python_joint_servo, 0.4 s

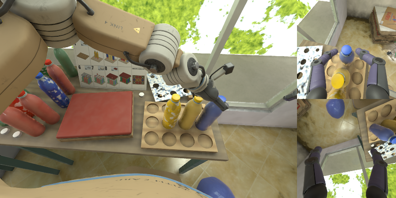R joints 159 54 -135 120 -84 29 70, 331 -405 1127, 14 -5 -99, 29 96 0, 126, tips 0 -74 146, 0 74 147. L joints 109 -8 -111 90 -24 -10 -147, 394 -196 1045, 27 -71 -64, -93 -36 1, 46, tips 0 32 146, 0 -31 147. Torso joints 527. Base. Head 9 53. Camera 93 8 1388, 59 10 -80, 16 -99 0
right.servo_j([2.778, 0.942, -2.356, 2.087, -1.464, 0.508, 1.225])
right.gripper.move(0.126)
right.move_thumb(0.000, -0.074, 0.146)
right.move_index(0.000, 0.074, 0.147)
left.servo_j([1.894, -0.148, -1.941, 1.577, -0.414, -0.179, -2.560])
left.gripper.move(0.046)
left.move_thumb(0.000, 0.032, 0.146)
left.move_index(0.000, -0.031, 0.147)
torso.move(0.527)
base.move(0.000, 0.000, 0.000)
head.move(0.158, 0.921)

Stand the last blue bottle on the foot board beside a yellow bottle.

left.servo_j([1.998, 0.055, -1.895, 1.826, -0.570, -0.183, -2.350])
left.gripper.move(0.047)
